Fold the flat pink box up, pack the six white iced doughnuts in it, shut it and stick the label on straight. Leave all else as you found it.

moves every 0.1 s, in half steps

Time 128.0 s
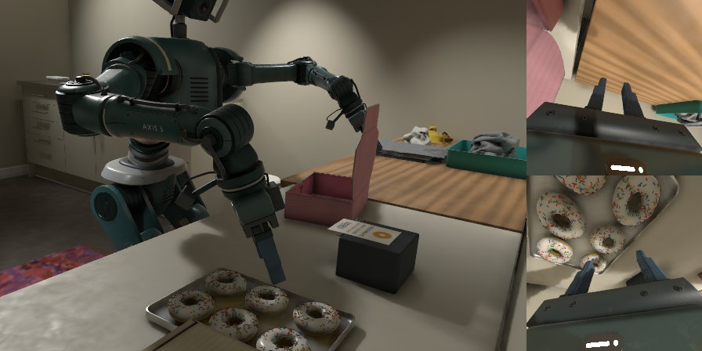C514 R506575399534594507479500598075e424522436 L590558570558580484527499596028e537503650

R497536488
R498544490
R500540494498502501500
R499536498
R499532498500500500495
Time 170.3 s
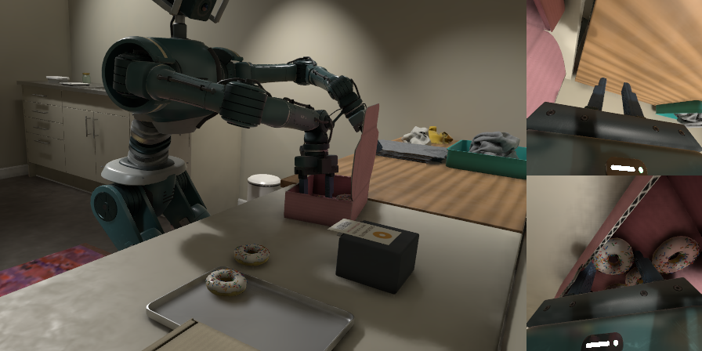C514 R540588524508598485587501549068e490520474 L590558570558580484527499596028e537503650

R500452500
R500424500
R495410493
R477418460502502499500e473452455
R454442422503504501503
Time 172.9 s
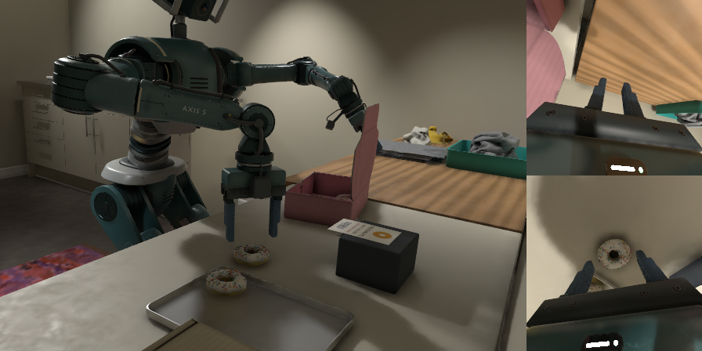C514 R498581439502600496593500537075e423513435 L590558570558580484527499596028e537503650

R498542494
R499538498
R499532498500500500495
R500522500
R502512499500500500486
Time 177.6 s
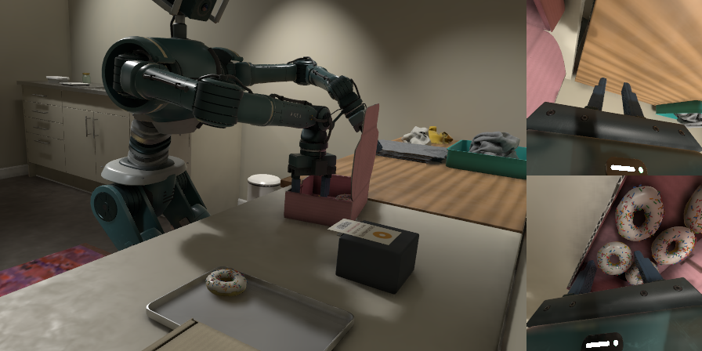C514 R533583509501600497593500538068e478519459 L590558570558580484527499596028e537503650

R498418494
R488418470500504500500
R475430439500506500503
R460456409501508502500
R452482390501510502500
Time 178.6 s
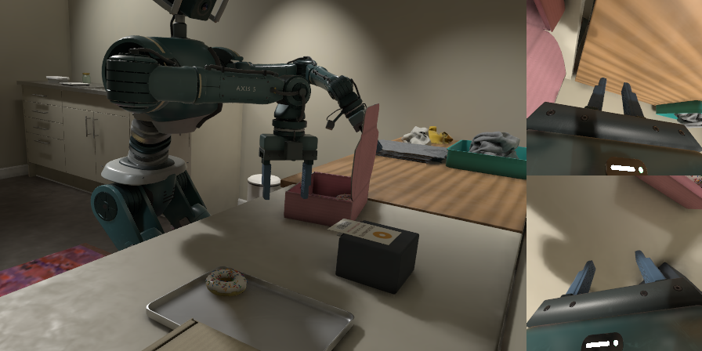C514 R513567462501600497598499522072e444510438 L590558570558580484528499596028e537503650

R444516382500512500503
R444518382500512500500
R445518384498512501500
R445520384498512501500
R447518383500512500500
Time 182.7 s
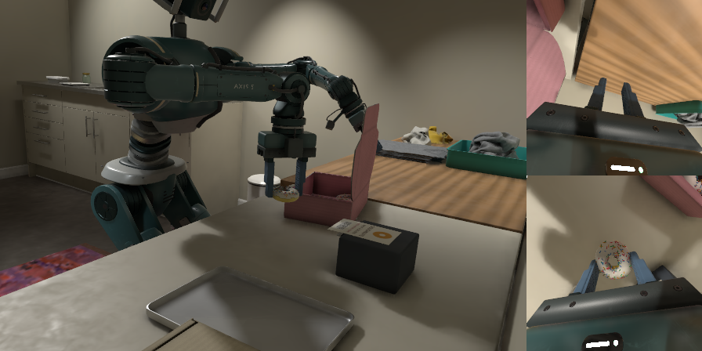C514 R515565468501600498594500533055e443509438 L590558570558580484527499596028e538503650

R554494625503496501503e598494533 Le500502500
R554498625
R554498623500498500500
R555502622500498500497
R558504623e597502572
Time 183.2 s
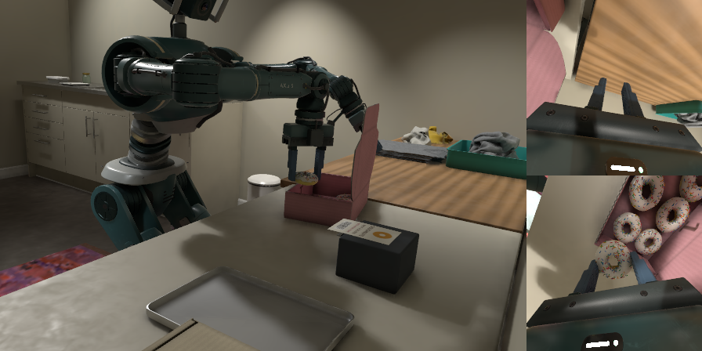C514 R528565498500600499594501535055e469509450 L590558570558580484527499596028e538503650

R560508622502498499500e590498580
R559508621
R558510619502498499500
R559508614
R548508595501498497503
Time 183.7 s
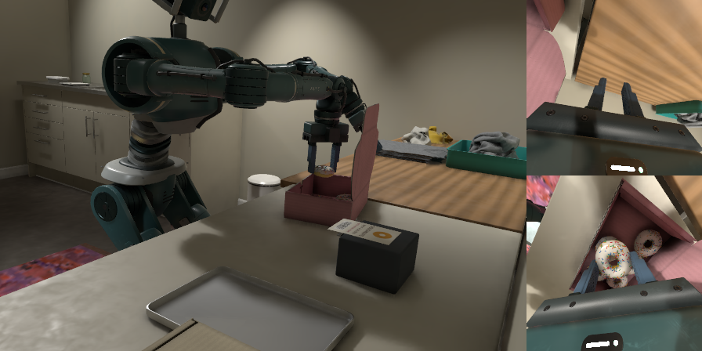C514 R544567533499600500593501537055e491511475 L590558570558580484527499596028e537503650

R536508571
R520504537
R509502511500498500497
R502500499
hold
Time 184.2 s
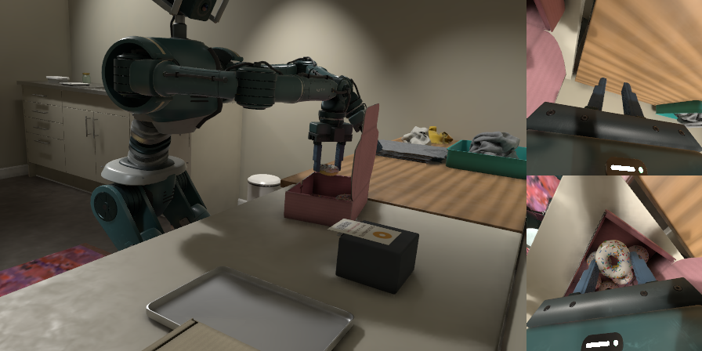C514 R547568540500600500593500538055e496512485 L590558570558580484528499596028e537503650

hold
hold
R501526502500508500500e502508504
R500552506500516500503e500520504
R499566509500516500500e501530508
R500562506500514500500e502530510
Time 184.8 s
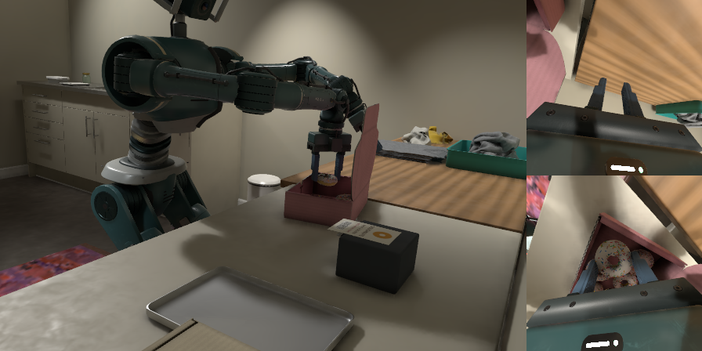C514 R547577541500600500595500530058e496515486 L590558570558580484527499596028e538503650

R500552504500510500497
R499540503
R499534503500500500496
R501530502500500500513
R500520500
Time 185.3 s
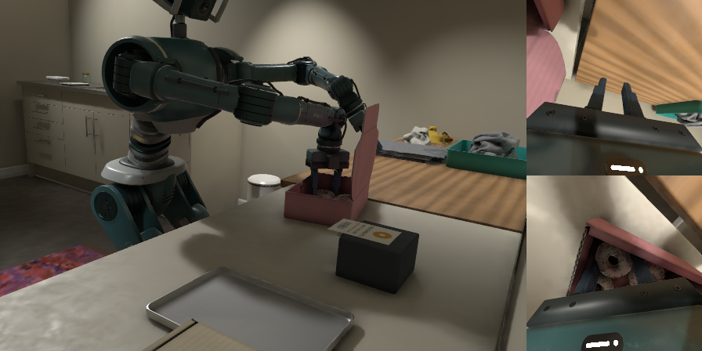C514 R547588542499600500597501526054e496521487 L590558570558580484527499596028e538503650

hold
hold
hold
hold
hold
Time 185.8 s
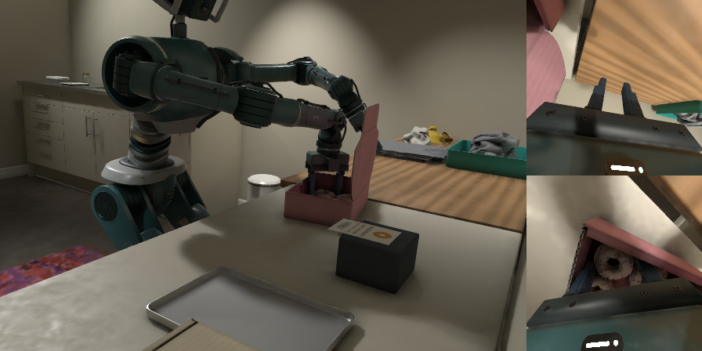C514 R547589541499600500597501526068e496522487 L590558570558580484527499596028e538503650

hold
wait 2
R500478500 L500496496503516503500
R500452500 L499494492508530503503
R500424500 L499492492508538503500
R498410494499496498497e498452486 L498492490509538505500
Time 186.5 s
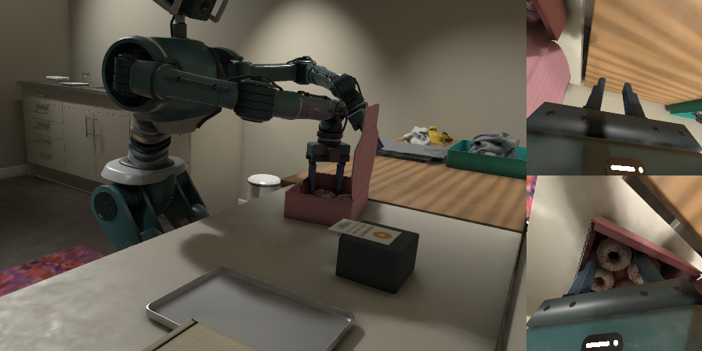C514 R547580541500600500597500526068e496518486 L590557569553582477544496590031e537503651

R492408464500480496500e487446460 L500490489509538505500
R482418427500462496494e468452429 L497492488510538504500e500500500
R476436397500446496500e451468408 L498494490510538504500e498492501
R476450385501436493495e438478404 L499492492509538505500
R476462385501430491500e428486406 L497492493509538505500
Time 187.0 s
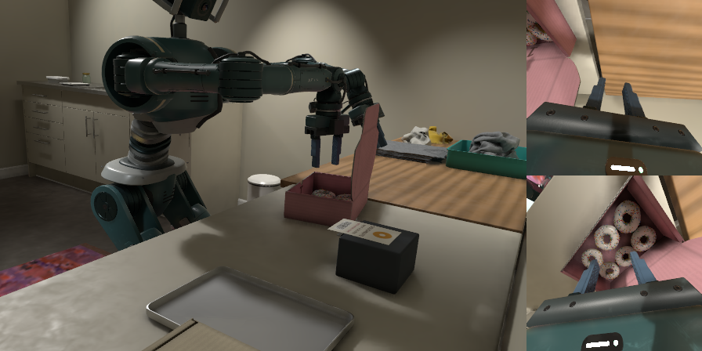C514 R543560522505600501581495559055e487507468 L590555566539586468572493569031e537501651

R478468390501430491496 L497492493509538505500
R481474397501430491500 L497494493510538504500
R486478404500430489495 L497494493510538504500
R491482411498430490500 L497494493509540505500
R494484418498430490495 L497492493508540503500
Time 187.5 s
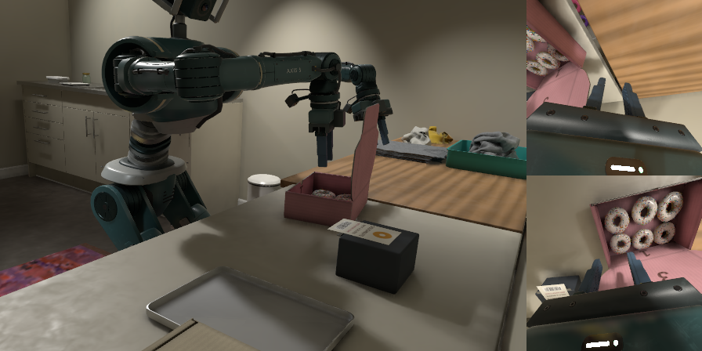C514 R539553495512599507530490595046e469507450 L589553564523590464592492539031e538501648

R497488425499430492500e459498474 L498494494508538503500
R499490429501430491496 L498492494509538505500e509496475
R503490436500430489500 L498492494510538504500
R507490443500430489500 L498492494510538504503
R510494450498430490500 L496496495509538505500
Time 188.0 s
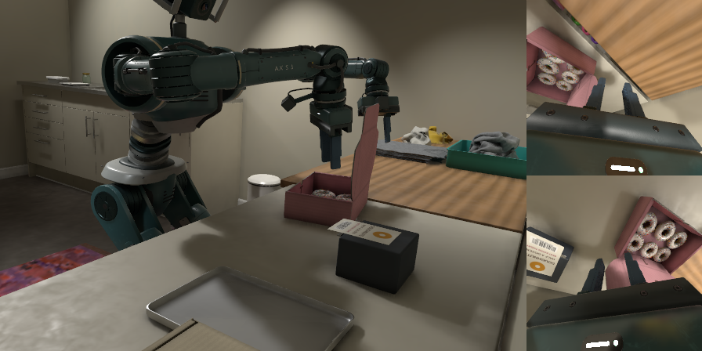C514 R539550477514598516467490594037e461507445 L588551563506594466600495505033e540501641

R514494455498430490500 L498492496509538505500
R517492463500428489500 L498492496509538505500
R519490468500428489497 L498492494509538505500
R523490473498430490500 L498494496510538502500
R524490479498436490500 L498494496510536502500
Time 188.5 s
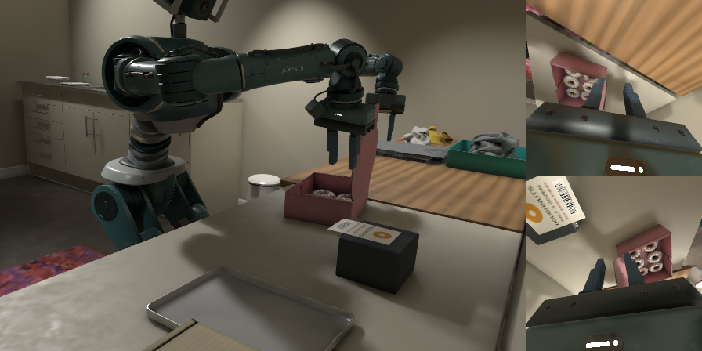C514 R544548467510597523417495555034e464508447 L588549561491596474595500470034e543501631

R514494488500458494500 L499496498505522502500
R505496496
hold
hold
R511508521 L489506479
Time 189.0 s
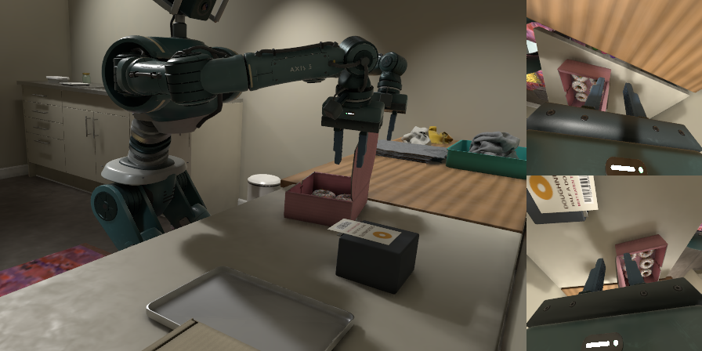C514 R546547466508597525408497539034e467508449 L588548561488597477592502461034e543501628

R522516543 L475514456500500500497e503498477
R526524556500498500500e527504519 L469524446
R523528551500498500497e522506517 L473528451500498500497
R519528544e519508514 L479528459
R515528535 L483526466500500500497
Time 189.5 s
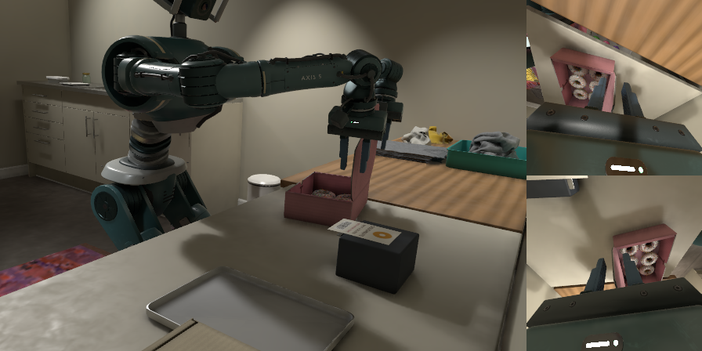C514 R551553478507597525408497538031e473510453 L581554549488597477592502462028e544502622

R510518524500500500497 L490518476
R505512513 L494512485500500500497
R502506506500500500497
L499502498500500500497
R500500500500500500497
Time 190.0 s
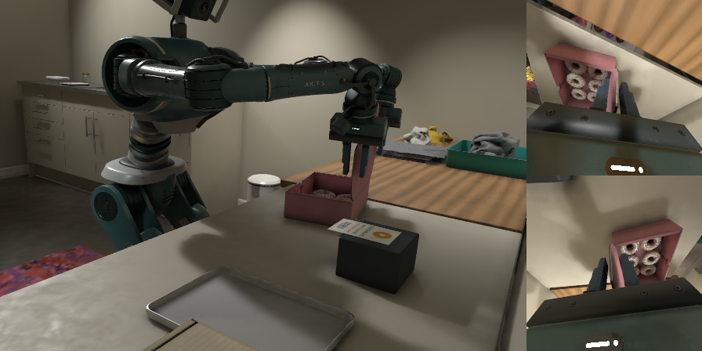C514 R553556482507597525408497538025e475511455 L580557546488597477592502461019e544503620

L500500500500500500497
R500500500500500500497
L500500500500500500497
R500500500500500500497
L500500500500500500497
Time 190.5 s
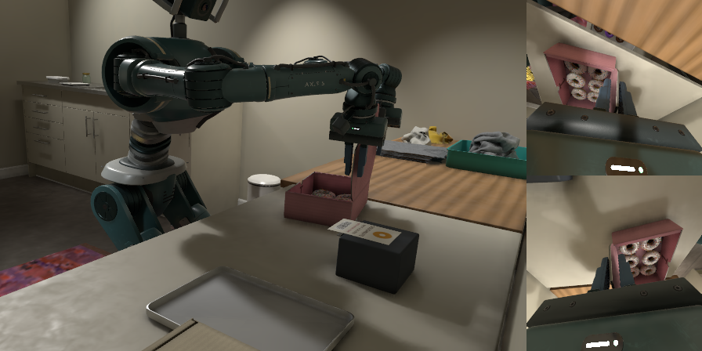C514 R553556482507597525408497538016e475511455 L580557546488597477592502461013e544503620

R500500500500500500497
L500500500500500500497
R500500500500500500497
L500500500500500500497
R500500500500500500497
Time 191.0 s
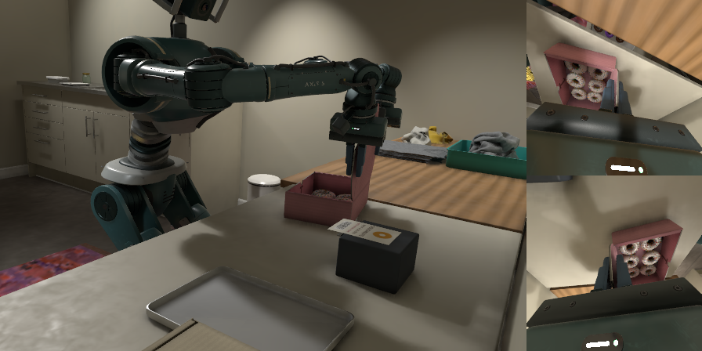C514 R553556482507597525408497538010e475511455 L580557546488597477592502461003e544503620

hold
R500500500500500500497
hold
L500500500500500500508
R498500501500500500508
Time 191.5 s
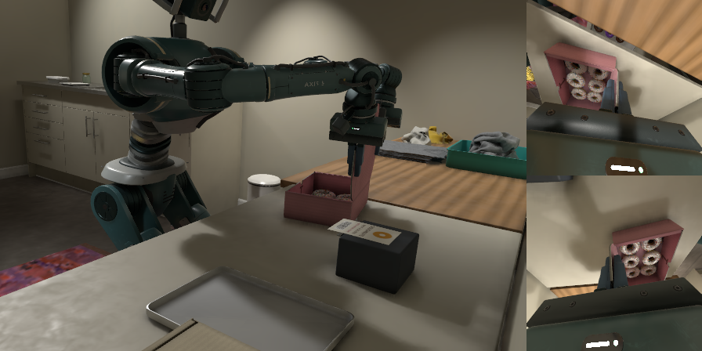C514 R553556482508597525408498538002e474511454 L580557546488597477592503461002e544503620

hold
hold
hold
hold
hold
hold
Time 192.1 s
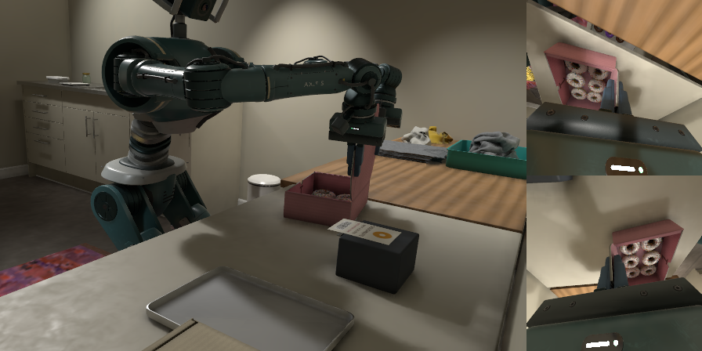C514 R552556482508597525408498538003e474511454 L580557546488597477592503461003e544503620

R493500505499524498500 L493500503497476497500
R489500509498548496500 L486500504496452495500
R484500513500560494500 L482500503495440493500
R486502512500560494500 L481500501496440495500e494478537
R486502514500560494500 L480500500494440496500
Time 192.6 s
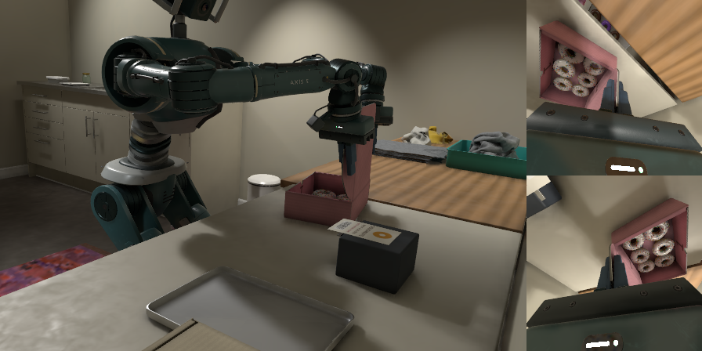C514 R550556483521596517429503570003e467512449 L577557547502596473600498499003e543501629

R486502514502560495500e479494487 L481500497494440496500
R489504515502560495500e485490489 L483500496494438496500
R489504515501560493500 L482502494494438496500
R492504516501560493500 L482502494492440497500
R494504516504560494500 L484502494492440497500
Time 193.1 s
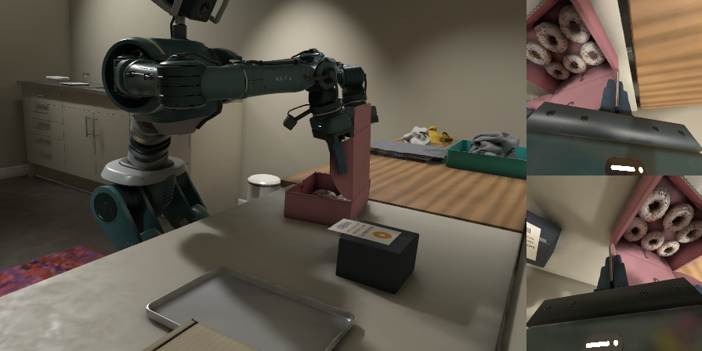C514 R547556487534594503476506597003e464510447 L572557546521594474586495551003e542496632

R496506517504560494500 L485502491490440498500
R496506517505560491500 L487502490490440498500
R498506516505560491500 L486502488490442498500e502488473
R498506516504558490500 L486504488488442496500e501486471
R494512516502550480500 L484508492484450487500
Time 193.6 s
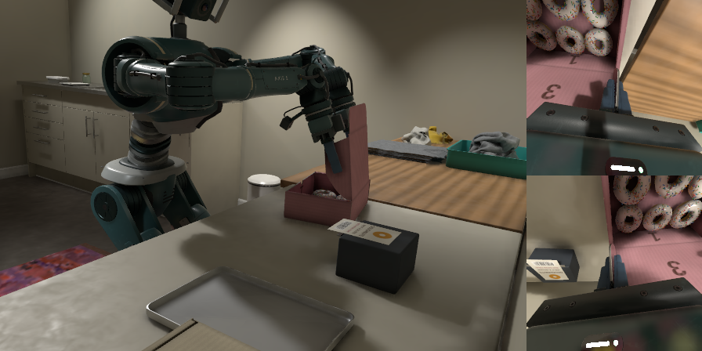C514 R546557491539591486530502596003e467510449 L569558544537591482547498588003e542493627

R486518514495538467500 L480514498478462474500
R479526513489520457500 L476522506475480461500
R476532510482508451500 L476526510475492452500
R477536507478502448500 L476530510477498449500
R481534506480500452500e487546499 L482528508478500453500
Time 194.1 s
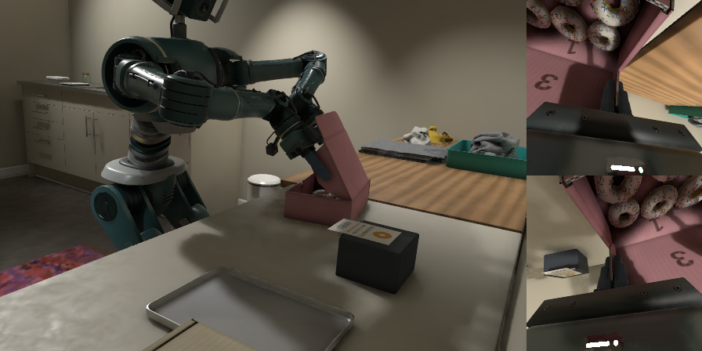C514 R541562495568566469545496589003e464519448 L563564545570566473532504595003e543499627

R486522504488500470500 L488518503486500471500
L496506500494500490500
R500504500
R500504500500500500500
hold
hold
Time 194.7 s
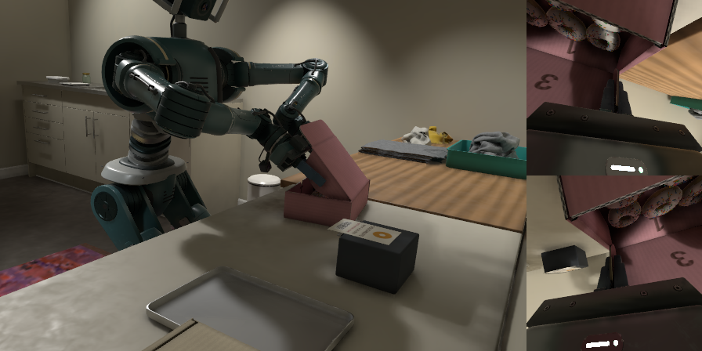C514 R539565495576554465545494589003e464522448 L561566546578555470533506594003e544504625

L502498499500500500510
L500498500501502502516
L483502507503504512500e497486508
L465506515507502521512
L451508518511502526500
